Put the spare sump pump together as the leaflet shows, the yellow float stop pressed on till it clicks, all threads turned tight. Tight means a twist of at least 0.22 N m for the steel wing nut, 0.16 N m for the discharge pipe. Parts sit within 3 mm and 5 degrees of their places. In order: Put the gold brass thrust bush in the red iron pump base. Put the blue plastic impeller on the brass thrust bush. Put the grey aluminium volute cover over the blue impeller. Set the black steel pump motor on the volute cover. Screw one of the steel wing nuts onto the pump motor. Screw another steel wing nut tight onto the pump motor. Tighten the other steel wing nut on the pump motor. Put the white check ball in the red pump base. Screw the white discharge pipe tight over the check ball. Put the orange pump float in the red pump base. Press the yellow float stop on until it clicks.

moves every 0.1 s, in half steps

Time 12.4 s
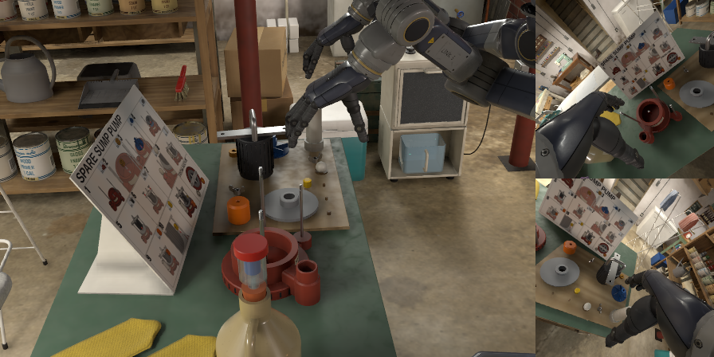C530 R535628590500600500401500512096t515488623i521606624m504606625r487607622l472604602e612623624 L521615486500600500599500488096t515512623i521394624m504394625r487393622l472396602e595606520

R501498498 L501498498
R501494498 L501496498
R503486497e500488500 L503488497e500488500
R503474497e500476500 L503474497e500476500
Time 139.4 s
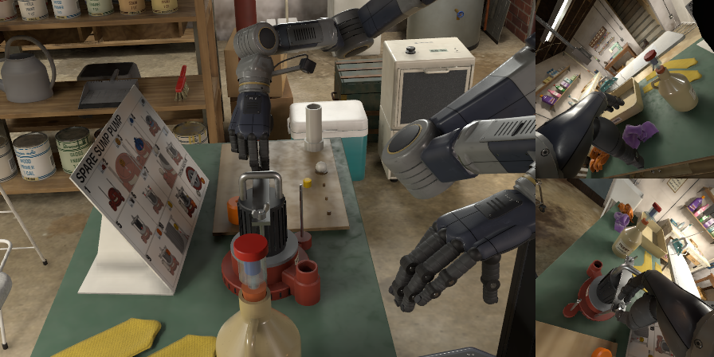C530 R492642511501600500483500401017t514530625i523561625m507563626r490541566l479539560e544606592 L545616385476596487595526516096t515512623i521394624m504394625r487393622l472396602e553609450

R501500502501538502500
R500500500501538502500t505506499e515508508
R501498502500538500500m498492497
R501498502500538500500t506506499
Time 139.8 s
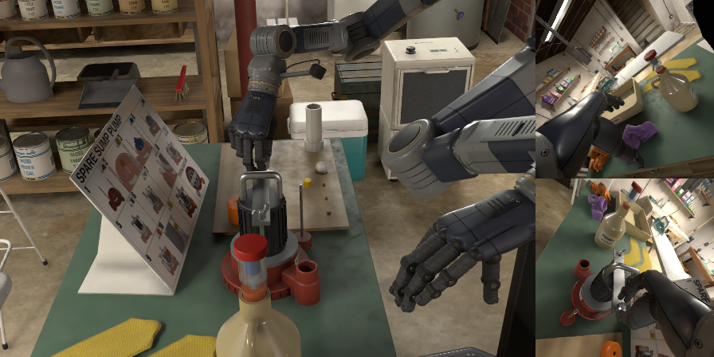C530 R492642511500600500456500410017t514531625i523561625m506563626r490541566l479539560e548608594 L545616385476596487595526516096t515512623i521394624m504394625r487393622l472396602e553608450

R500500500500538500500
R500498500500538500500t506506498m499491496
R501498502501538502500t506507498
R501498502501538502500
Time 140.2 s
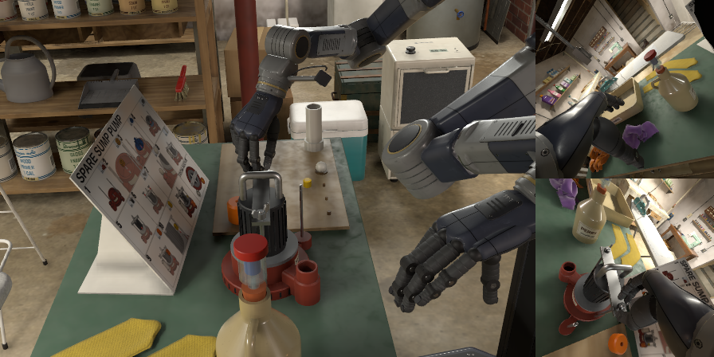C530 R492642510500600500433500425017t514530624i523561625m506563626r490541566l479539560e551612592 L545616385476596487595526516096t515512623i521394624m504394625r487393622l472396602e553609450

R499498503500538500500t507508499m500491496
R499498503500538500500
R501498502500540500500e499510485
R501498502500540500500t508510498
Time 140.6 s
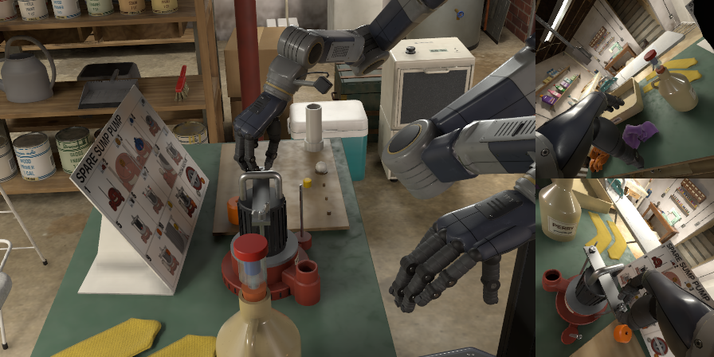C530 R491642510500600499415500447018t511529625i523561625m508564626r490541566l479539560e552615589 L545616384476596487595526516096t515512623i521394624m504394625r487393622l472396602e553609450

R499500503503538501500t510510497m498490495
R500500504503540501500t513511497m498489495
R498500505500540500500t515512497
R499500507500540500500t517513498m497487495
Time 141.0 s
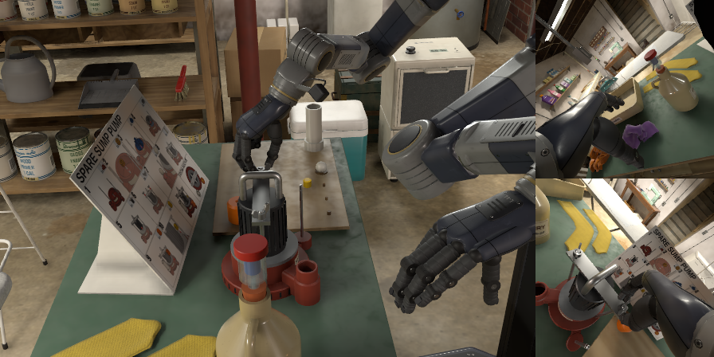C530 R491642509500600499405500470019t505529624i523561625m509565626r490541566l479539560e552617584 L545616384476596487595526516096t515512623i521394624m504394625r487393622l472396602e553609450

R499498507503538501500
R498500510503530501500t520513497m496486494
R499500512502522499500t524514497
R499500512502518499500t526515497m496485493
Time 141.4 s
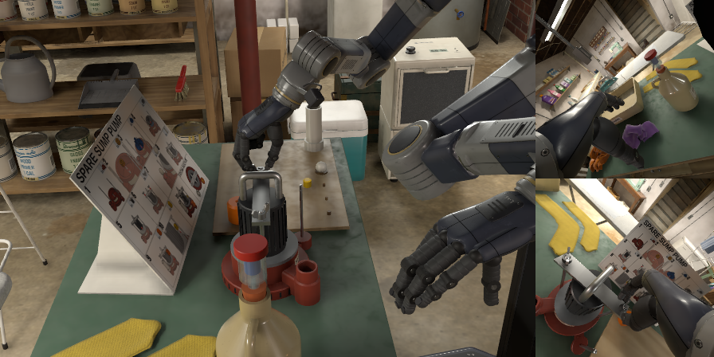C530 R491642509500600499401500485018t501530623i523561625m509565626r490541566l479539560e551619580 L545616384476596487595526516096t515512623i521394624m504394625r487393622l472396602e553609450

R502500504500496500500t529515497m495484493
Rt531516497m495483493
Rt532517496
Rt533518495m497482492
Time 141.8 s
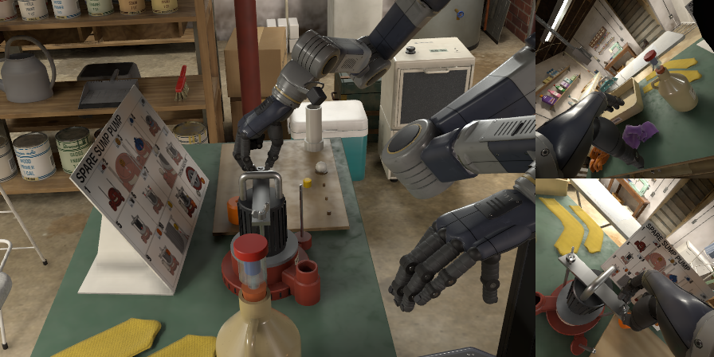C530 R491642508499600498402499479019t500529623i523561625m507565626r490541566l479539560e551619581 L545616385476596487595526516096t515512623i521394624m504394625r487393622l472396602e553609450

hold
R501500511502502499500t534520494m497481491
R499500516504488500500
R497500521506472499500t534522493
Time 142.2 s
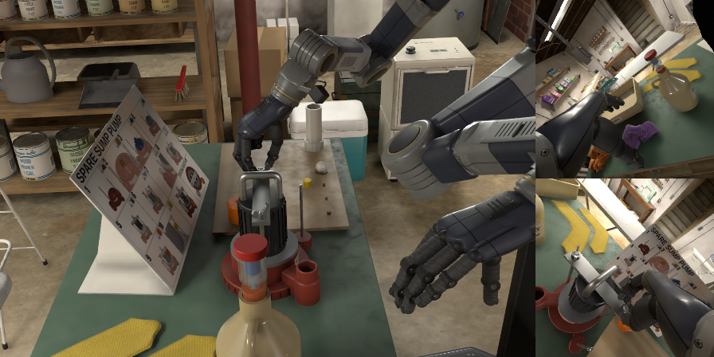C530 R491642509500600499405499468019t503529623i523561625m505565626r490541566l479539560e552619583 L545616384476596487595526516096t515512623i521394624m504394625r487393622l472396602e553609450

R497500521506460499500t533523492m499480490e497480535
R498500519504452498500t532517492i500506500m499486491
R497498517502448499500t530516492m499487492
R499498512500448500500m498488492
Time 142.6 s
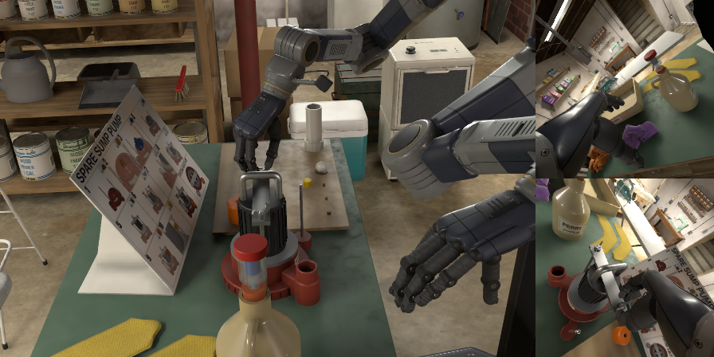C530 R492643511500600501426501433020t516531623i523566625m506565625r490541566l479539560e552614590 L545616385476596487595526516096t515512623i521394624m504394625r487393622l472396602e553609450

R500496509500446500500t522514493
R501494506500446500500t519512494m498488494
R503492505500444500500t516510495m499489494
R502492504498454501500t512508496m499490495
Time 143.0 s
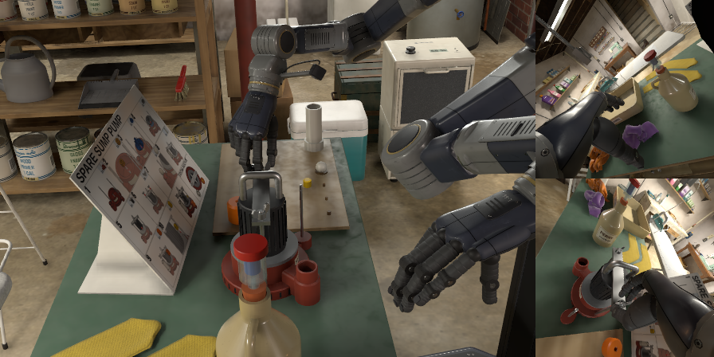C530 R491643512501600501460502408017t532534621i523567625m503564623r490541566l479539560e548609594 L545616385476596487595526516096t515512623i521394624m504394625r487393622l472396602e553609450

R503492501498478501500t506506498m500491496e487484504
Rt499502500m501493497
Rt495497502m501495498
Rt494494503m501496499
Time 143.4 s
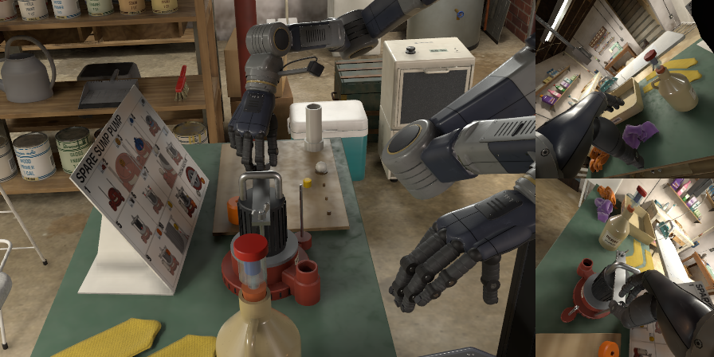C530 R492642511500600501465501406013t534536620i523567625m504562622r490541566l479539560e547607594 L545616385476596487595526516096t515512623i521394624m504394625r487393622l472396602e553609450

R502490504t491493503m501498499
R500470504t491492503m501499500
R501446497498498501500t490494502i500499500m501498500
R503422488t489496501m501499500
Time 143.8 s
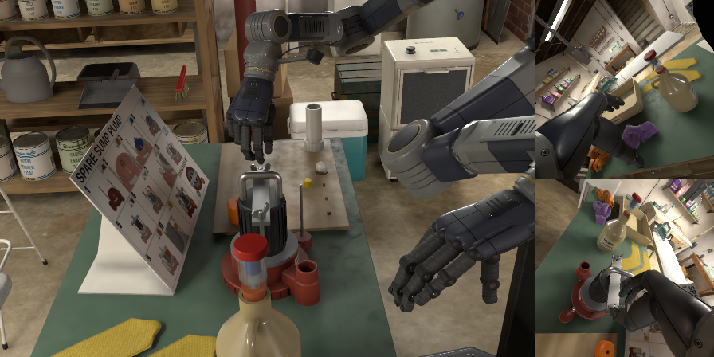C530 R491634511500600500465500406021t523528624i523567625m505561623r490541566l479539560e545605594 L545616385476596487595526516096t515512623i521394624m504394625r487393622l472396602e553609450

R504422476498492501500t491498501m501504502
R504448467500478500500m501506502
R504472458500466500500m501505502e457468472
R502484450500462500500t499500500e458470463
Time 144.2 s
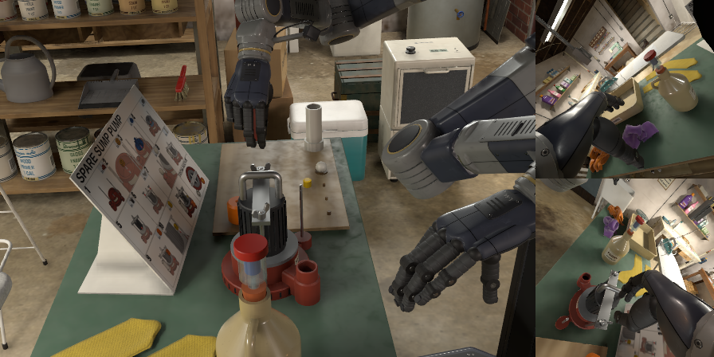C530 R491623503500600500483500401025t516527625i523566625m506566625r490541566l479539560e536597590 L545616385476596487595526516096t515512623i521394624m504394625r487393622l472396602e553609450

R502488445500464500500e459476453
R504490445498464501500e463478447
R504490445498464501500
R503490443500464500500
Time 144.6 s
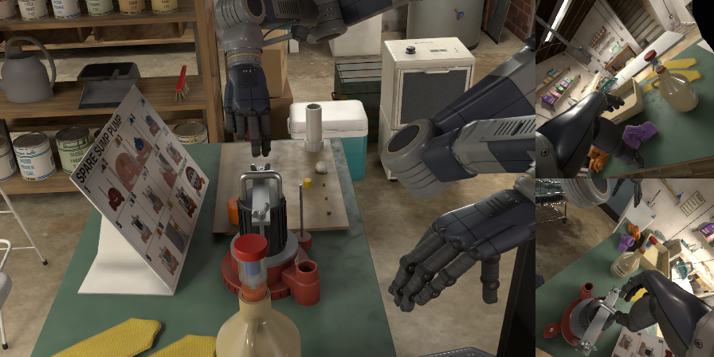C530 R492621491500600500510500401025t515527624i523566625m506566625r490541566l479539560e528592580 L545616385476596487595526516096t515512623i521394624m504394625r487393622l472396602e553608450

R503492443500464500500
R502494445500462500500
R502498450500464500500
R503506456498466501500
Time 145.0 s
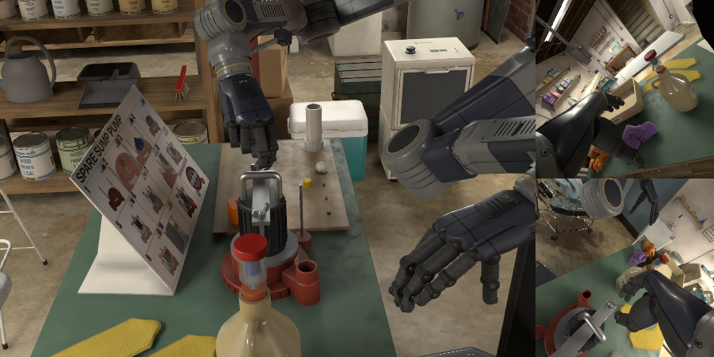C530 R491621479500600500537500407025t515527624i523566625m506566625r490541566l479539560e522587565 L545616385476596487595526516096t515512623i521394624m504394625r487393622l472396602e553608450

R503528465498472501500
R502560477e500510464
R503574488
R503560496
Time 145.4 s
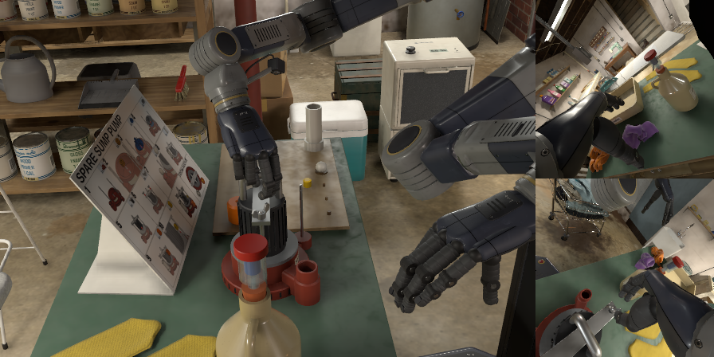C530 R492633474500600500546500411025t515527624i523566625m506566625r490541566l479539560e522589557 L545616384476596487595526516096t515512623i521394624m504394625r487393622l472396602e553609450

R503538501
hold
hold
hold
hold
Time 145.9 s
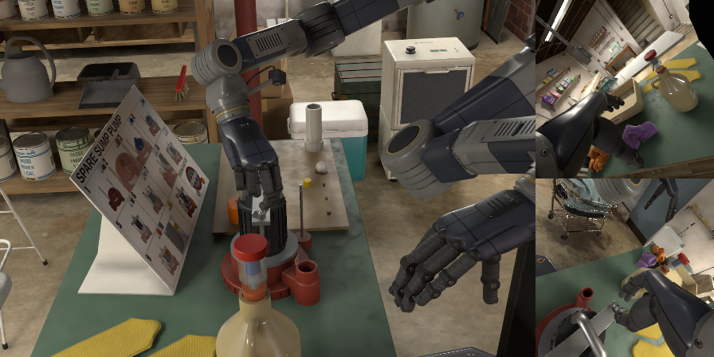C530 R491637474500600500546500411025t515527624i523566625m506566625r490541566l479539560e523591556 L545616385476596487595526516096t515512623i521394624m504394625r487393622l472396602e553609450

Rt500504500i500498500m500497500
R503504501500498500500t500505500i500496500m500495500
R503508501m500496500
R503510501t500503499i500499500m500499500
R501510502t500507498i500497499m500497499r500500498l500500498
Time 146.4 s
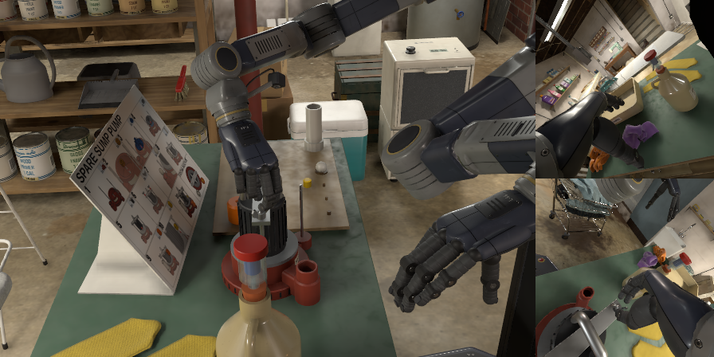C530 R491638474500600500547500411016t515532624i523563625m506562625r490541566l479539560e523592556 L545616385476596487595526516096t515512623i521394624m504394625r487393622l472396602e553609450

R503510501t500501500i501500500m500499500r500499500l501500500
R503510501t500503499i500498499m500498499r500500499l500500499
R503510501t500506499i499497500m500497499r500500497l500500498
R503510501t500497501i500500501m500501501r500500501l500500501
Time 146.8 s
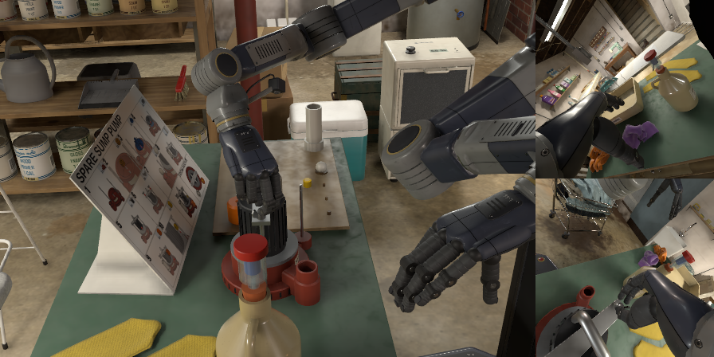C530 R491641474500600500546500411009t515536623i523561624m506560624r490540564l479539558e524593555 L545616385476596487595526516096t515512623i521394624m504394625r487393622l472396602e553609450

R503510501m500502501
R502508504r500500502l500500502
R502502504
hold
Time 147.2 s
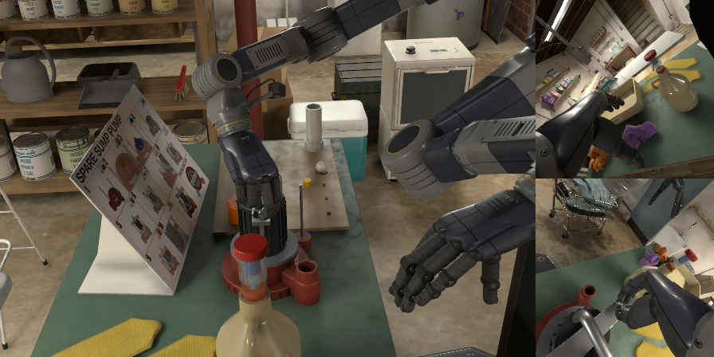C530 R491642474500600500546500411015t515532625i524562626m506562625r490540566l478539560e524594555 L545616385476596487595526516096t515512623i521394624m504394625r487393622l472396602e553609450

R503498501
hold
R503498501500510500500
R503498501502526499500
R503498501500542500500e508512534
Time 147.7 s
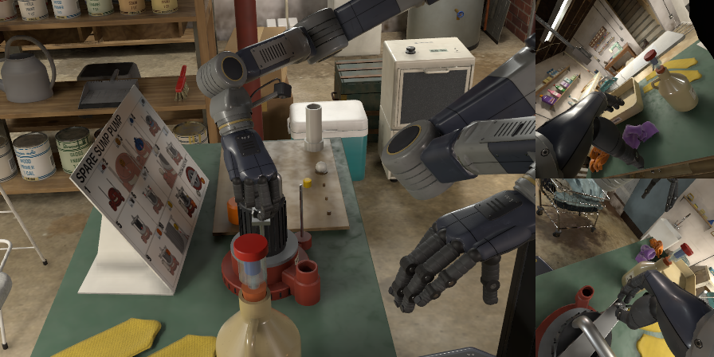C530 R491642473500600501534500406015t515532625i524562626m506562625r490540566l478539560e525595557 L545616384476596487595526516096t515512623i521394624m504394625r487393622l472396602e553609450

R504498498500554500500
R503498501501562502500
R502498499501564502500
R502498499498566501500
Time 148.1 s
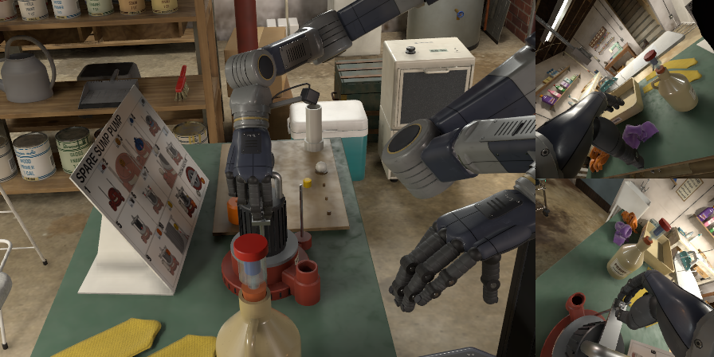C530 R492642473500600501489501401017t514530625i524562626m507563626r490540566l478539560e528598566 L545616385476596487595526516096t515512623i521394624m504394625r487393622l472396602e553608450

R502500499498566501500t500501500e508510521
R500500500500558500500
R498500501500546500500t505504500m499496499
R496500502500540500500t508505500
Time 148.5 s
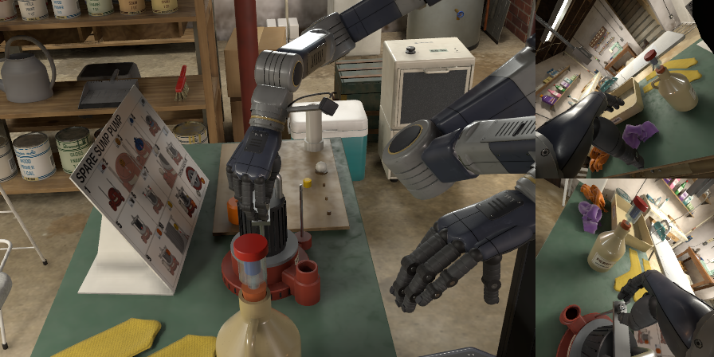C530 R492642472500600500452500412020t506528625i524562626m508565626r490540566l478539560e530601569 L545616384476596487595526516096t515512623i521394624m504394625r487393622l472396602e553609450

R495500503502540499500t510506499m498494498
R495500504503534501500t512507499
R495500504501524502500t514508499m498493498
R495500507500518500500t515509499m497492498
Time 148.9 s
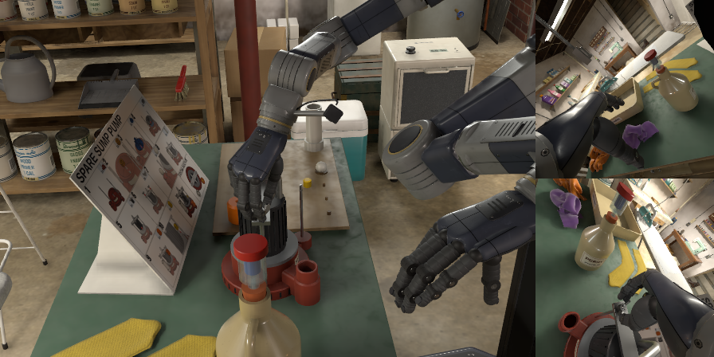C530 R492642472500600500436500423020t505528624i524562626m508565626r490540566l478539560e530603567 L545616384476596487595526516096t515512623i521394624m504394625r487393622l472396602e553609450

R495500507500518500500t516510498m497492497
R496500506501518502500t518511498
R496500506503516501500t519512498m497491496
R496500506502516499500t520513498m497490496e495494494
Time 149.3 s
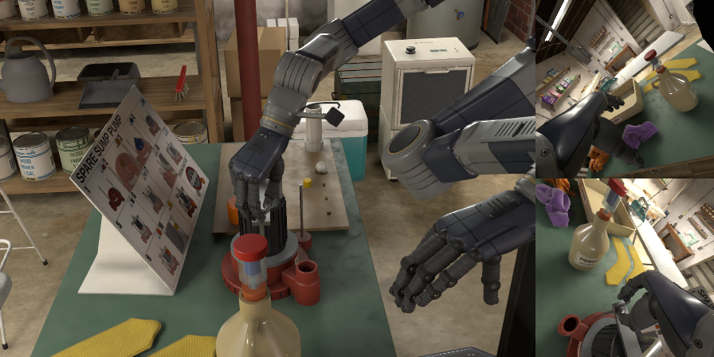C530 R492642472500600500430499429020t505528624i524562626m508565626r490540566l478539560e531604566 L545616384476596487595526516096t515512623i521394624m504394625r487393622l472396602e553609450

R495498507502518499500t521514497
R502498504500496500500t523514497m497489496
Rt524515496m497489495
Rt525516496m497488495
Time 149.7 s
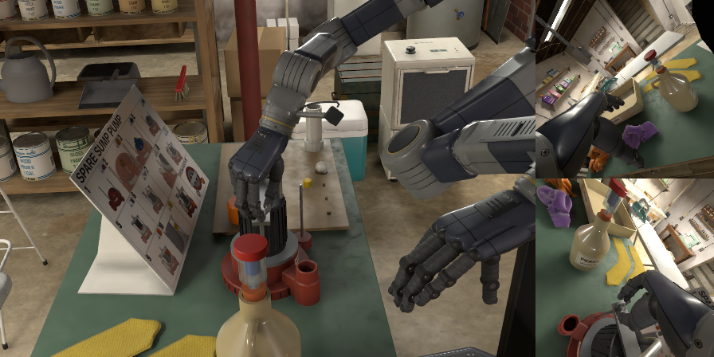C530 R492642472500600499431499427020t508529624i524562626m507565626r490540566l478539560e531603567 L545616385476596487595526516096t515512623i521394624m504394625r487393622l472396602e553609450

Rt526517496
Rt526517495m497487495
R501500502500508500500t526518494m497486494
R497500504502518499500m498486494
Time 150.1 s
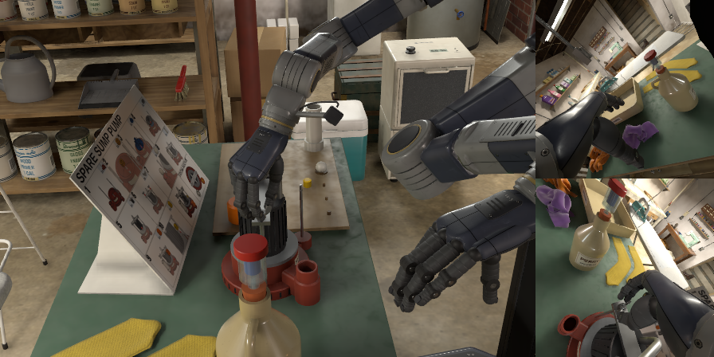C530 R492642472500600499430499428019t510529625i524562626m506565626r490540566l478539560e531603567 L545616385476596487595526516096t515512623i521394624m504394625r487393622l472396602e553609450

R495500504503526501500t526519493m498485493
R497500504503528501500m499485493
R497500504500528500500t526520492m499485493
R497500504500530500500t526521492m499484493
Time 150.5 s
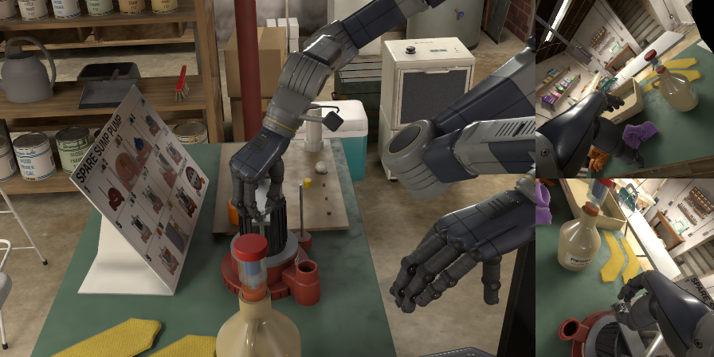C530 R491642472500600500419500441019t511529625i524562626m507565626r490540566l478539560e531604564 L545616384476596487595526516096t515512623i521394624m504394625r487393622l472396602e553609450

R499500503500530500500m498484493
R499500503501530502500t526522492
R499500503501526502500t526523491m498483492
R499500503500520500500m498482492
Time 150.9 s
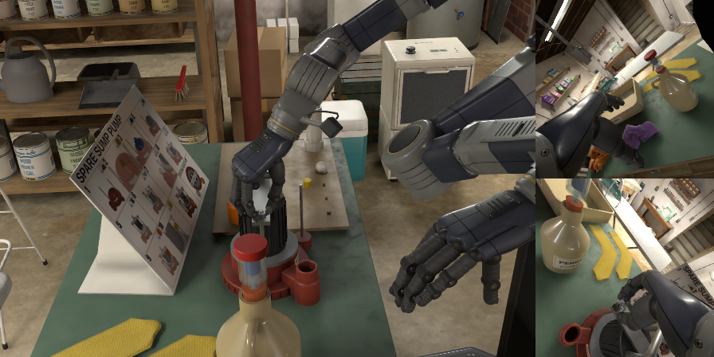C530 R491642472500600500411500454019t511529625i524562626m507565626r490540566l478539560e531605561 L545616384476596487595526516096t515512623i521394624m504394625r487393622l472396602e553609450

R500500504500516500500t527524491
R501500502500500500500t527525490m497481491
hold
Rt526526490
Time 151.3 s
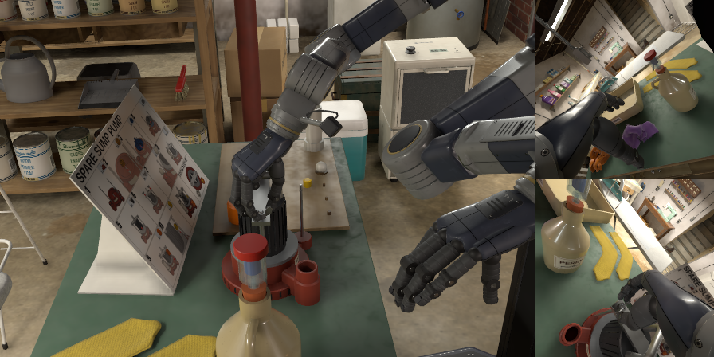C530 R491642472500600500412500452019t511529625i524562626m507564626r490540566l478539560e531605561 L545616385476596487595526516096t515512623i521394624m504394625r487393622l472396602e553609450

Rt526526489m498480491
Rt526527489m498480490
R501498502500504500500m498479490
R501500502500494500500t526528488
R500500504501478502500
R500500504500462500500m497479489
